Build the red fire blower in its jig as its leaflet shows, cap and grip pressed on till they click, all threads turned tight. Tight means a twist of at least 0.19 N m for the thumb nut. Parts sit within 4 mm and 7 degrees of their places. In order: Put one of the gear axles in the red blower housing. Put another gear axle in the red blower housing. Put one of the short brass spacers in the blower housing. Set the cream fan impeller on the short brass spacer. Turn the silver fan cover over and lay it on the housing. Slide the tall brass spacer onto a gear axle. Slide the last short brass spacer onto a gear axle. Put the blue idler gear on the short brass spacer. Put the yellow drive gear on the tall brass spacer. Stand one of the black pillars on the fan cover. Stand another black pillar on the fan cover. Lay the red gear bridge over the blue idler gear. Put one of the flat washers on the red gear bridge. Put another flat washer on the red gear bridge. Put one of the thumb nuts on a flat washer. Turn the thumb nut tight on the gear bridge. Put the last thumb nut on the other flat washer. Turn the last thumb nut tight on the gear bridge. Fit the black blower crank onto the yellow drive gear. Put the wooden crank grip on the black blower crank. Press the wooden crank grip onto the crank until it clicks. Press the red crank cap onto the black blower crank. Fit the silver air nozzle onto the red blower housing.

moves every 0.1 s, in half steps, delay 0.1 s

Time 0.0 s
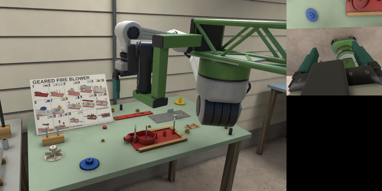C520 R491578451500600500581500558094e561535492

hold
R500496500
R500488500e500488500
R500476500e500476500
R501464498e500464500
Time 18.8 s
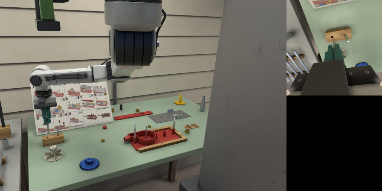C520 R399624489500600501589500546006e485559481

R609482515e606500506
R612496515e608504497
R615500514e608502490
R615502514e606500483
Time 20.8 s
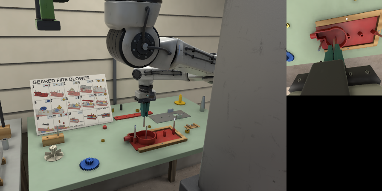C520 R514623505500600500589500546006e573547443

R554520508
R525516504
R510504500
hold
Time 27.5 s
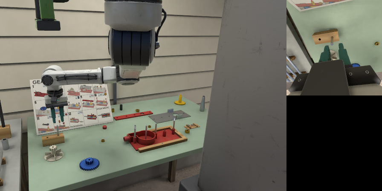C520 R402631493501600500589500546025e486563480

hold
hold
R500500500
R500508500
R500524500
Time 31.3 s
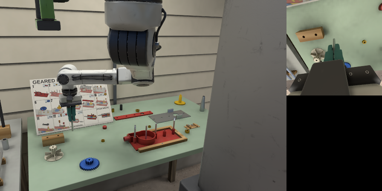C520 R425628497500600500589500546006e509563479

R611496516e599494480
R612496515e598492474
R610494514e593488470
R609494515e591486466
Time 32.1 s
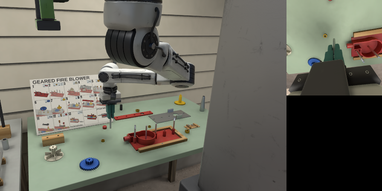C520 R471626504500600500589500546006e548559465

R609496515e569478452
R611494516e565476451
R611494516e558478451
R609494515e553478450
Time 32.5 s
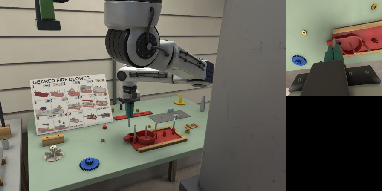C520 R494625507500600500589500546006e562554455

R609494515e549476452
R611494516e545474454
R611494516
R611494516
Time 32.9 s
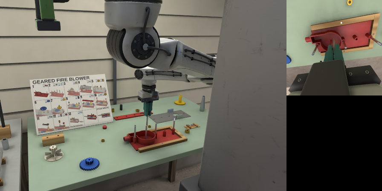C520 R518624510500600500589500546006e571549445

R605498514
R583508510
R554516506
R525514504
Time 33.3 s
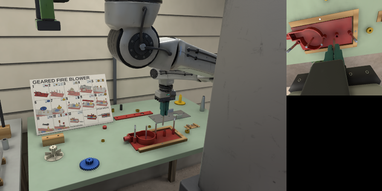C520 R535626513500600500589500546006e575548439

R509504502e502494501
hold
hold
hold
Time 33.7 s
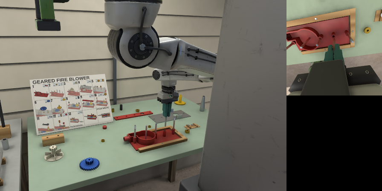C520 R536626513500600500589500546006e575547439

hold
R498514499
R497526500
R497528500
R500520500
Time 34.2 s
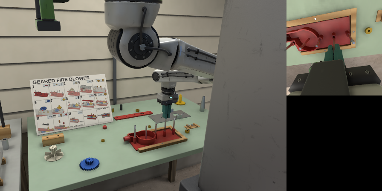C520 R536630513500600500589500546006e574550439

R501514498
R500510500
R500508500
R498510499
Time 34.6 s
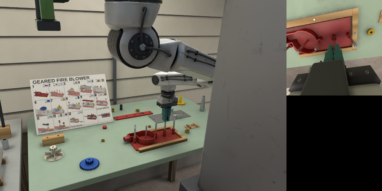C520 R536633513500600500589500546006e574551439

R498526499
R500544500
R500534500
R500516500
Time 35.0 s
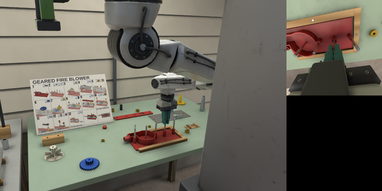C520 R536639513500600500589500546006e572555439

R500506500
R500506500
hold
hold
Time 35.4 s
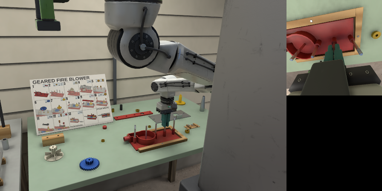C520 R536641513500600500589500546006e572556439

R500500500
hold
hold
hold
R500500500500500500510
R500500500500500500508
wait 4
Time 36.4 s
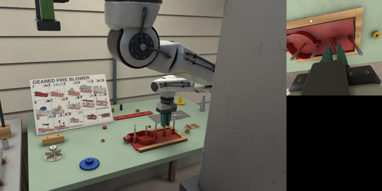C520 R536641513500600500589500546014e572556439

hold
hold
R500486500
R498470499502500501521
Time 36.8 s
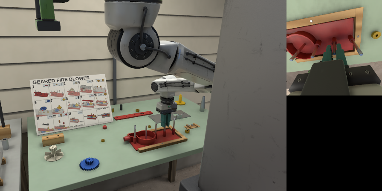C520 R536641513500600500589500546014e572556439

R487450498502502501500
R468444493500506500500
R437462487500510500500
R412486483500512500500e483506525
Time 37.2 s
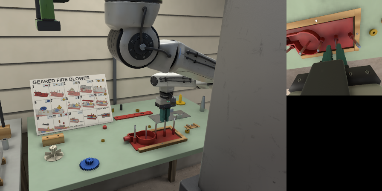C520 R529630512500600501590500543026e573553440

R399506481500512500500
R397514480500514500500
R399520478499514502500
R399520481499514502500
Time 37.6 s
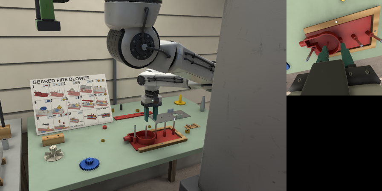C520 R508633507500600501594500534035e566559446

R399520481500512500500e452534536
R399520481500512500500e449532537
R400520479500514500500e445536536
R400520479500514500500
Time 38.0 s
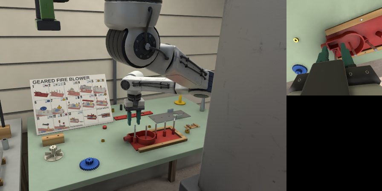C520 R489636504500600500597500526035e556566453

R399518481500512500500
R399520481500512500500
R402530480500514500500
R411536482500514500500e433534519
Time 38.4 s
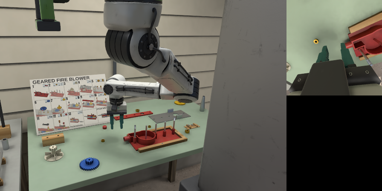C520 R468641499501600500599499516035e541575459

R437540487502510501500e450526510
R465540493502506501500
R487526498
R497510500499502502500
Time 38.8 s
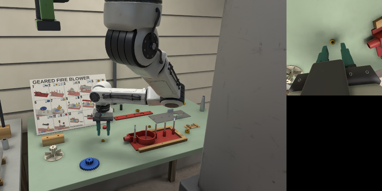C520 R457649497500600500600499510035e533579460

hold
hold
hold
R500504500500510500500
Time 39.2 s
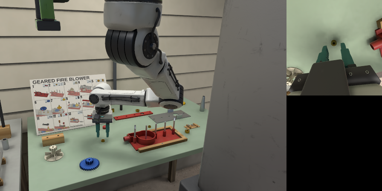C520 R456650497500600500600500509035e533580460

R499510502500520500500
R499514502500524500500
R499514502501524498500
R499514502500524500500
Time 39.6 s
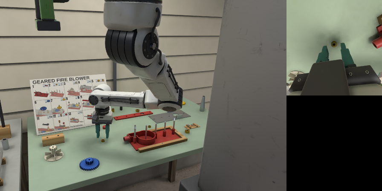C520 R456652497500600500600500496035e531583458

R499514502500522500500
R500514500500514500500
R500514500
R502514501
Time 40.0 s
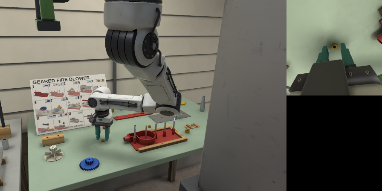C520 R456655498500600500598500483035e530586456

R500512500e502498501
hold
hold
hold
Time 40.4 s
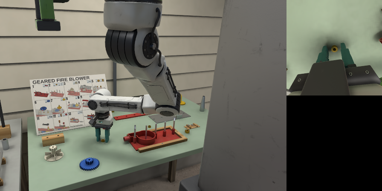C520 R456657498500600500599500483035e530586456

R500498500500500500472
hold
hold
hold
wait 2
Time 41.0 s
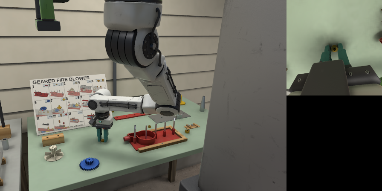C520 R456657498500600500598500483016e530585456

hold
hold
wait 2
R501484498
R503466500
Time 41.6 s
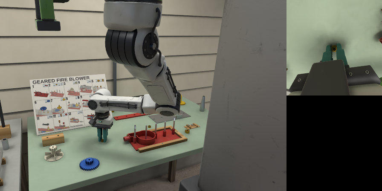C520 R456656498500600500599500483016e530585456

R514438501
R529418502e538470506
R549416502e553466500
R567428501e560466490
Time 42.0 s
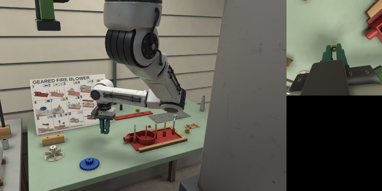C520 R464639498500600500598500483016e537580457

R582442502
R589452505
R594462506
R598466504e565468461
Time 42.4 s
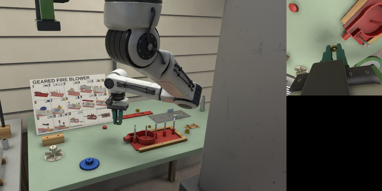C520 R483630499500600500599500483016e551574451

R598468504e563466460
R596468503e560466458
R598474504
R595484504
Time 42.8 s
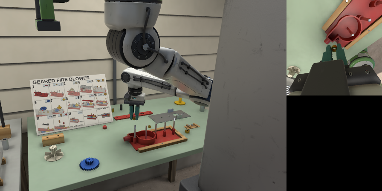C520 R501624500500600500599500483016e564568442

R570506503
R540522503
R516520502
hold
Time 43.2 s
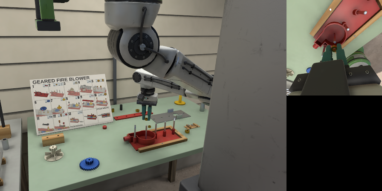C520 R511627501500600500599500483016e568567436

hold
hold
R498514499
R498526499
R500528500
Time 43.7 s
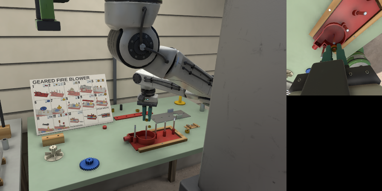C520 R511629500500600499599500483016e567568436

R500520500
R500514500
R500510500
R500508500
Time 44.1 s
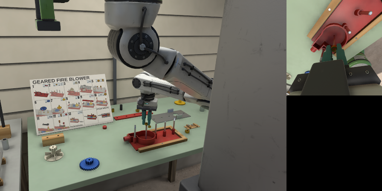C520 R511633500500600500599500483016e566570435

R500510500
R500526500e498504499
R500544500
R501554498
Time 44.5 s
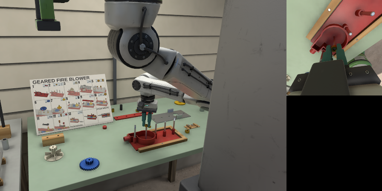C520 R511637500500600500599500483016e565572435

R500556500
R500558500
R500554500
R498540499
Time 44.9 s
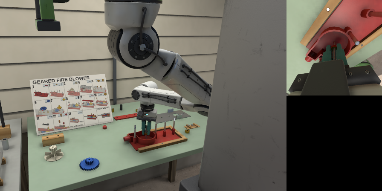C520 R511651501500600499598500483016e562577434

R500526500
R500516500
R500508500
hold
